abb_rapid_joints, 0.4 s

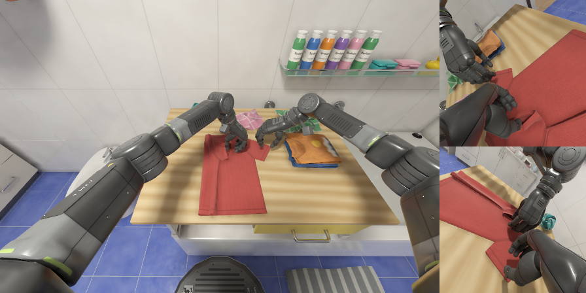R joints 75 40 -75 67 108 -66 -60, 565 -200 873, 0 1 -100, 20 98 1, 26, tips 15 26 124, 21 67 125, 4 68 125, -13 69 122, -27 70 109. L joints 75 -3 -67 43 77 -77 -50, 560 -54 854, 0 26 -97, 0 97 26, 24, tips 15 -27 125, 21 -66 125, 4 -67 125, -12 -67 122, -27 -69 109. Torso joints 284. Base. Head 0 45. Camera 98 -2 1373, 67 0 -74, 0 -100 0
T_ROB_R: MoveAbsJ [74.6,40.0,-74.9,67.4,107.6,-66.3,-60.2], vmax, fine, tool0;
T_ROB_R: g_MoveTo 26.4;
T_ROB_R: Set_thumb [15.0,26.2,124.0];
T_ROB_R: Set_index [20.7,67.5,125.0];
T_ROB_R: Set_middle [4.2,67.7,125.2];
T_ROB_R: Set_ring [-12.8,68.5,121.6];
T_ROB_R: Set_little [-27.4,69.7,109.3];
T_ROB_L: MoveAbsJ [74.5,-3.0,-67.0,43.3,77.1,-77.5,-49.5], vmax, fine, tool0;
T_ROB_L: g_MoveTo 24.2;
T_ROB_L: Set_thumb [15.1,-27.2,124.5];
T_ROB_L: Set_index [21.1,-66.3,125.3];
T_ROB_L: Set_middle [3.9,-66.6,125.3];
T_ROB_L: Set_ring [-12.2,-66.8,121.7];
T_ROB_L: Set_little [-27.1,-68.8,109.2];
Set_torso [284.2];
Set_base [0.0,0.0,0.0];
Set_head [0.1,44.9];

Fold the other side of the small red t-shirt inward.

T_ROB_R: MoveAbsJ [74.6,40.1,-74.9,67.5,107.6,-66.3,-60.1], vmax, fine, tool0;
T_ROB_R: g_MoveTo 26.6;
T_ROB_R: Set_thumb [14.9,26.2,124.5];
T_ROB_R: Set_index [20.6,67.8,124.9];
T_ROB_R: Set_ring [-12.8,67.8,122.2];
T_ROB_R: Set_little [-27.9,69.8,109.5];
T_ROB_L: MoveAbsJ [75.5,-2.1,-68.2,45.6,78.7,-77.5,-47.2], vmax, fine, tool0;
T_ROB_L: g_MoveTo 26.2;
T_ROB_L: Set_thumb [15.2,-26.9,124.6];
T_ROB_L: Set_index [21.1,-67.3,125.3];
T_ROB_L: Set_middle [3.9,-67.6,125.3];
T_ROB_L: Set_ring [-12.2,-67.8,121.7];
T_ROB_L: Set_little [-27.1,-70.8,109.2];
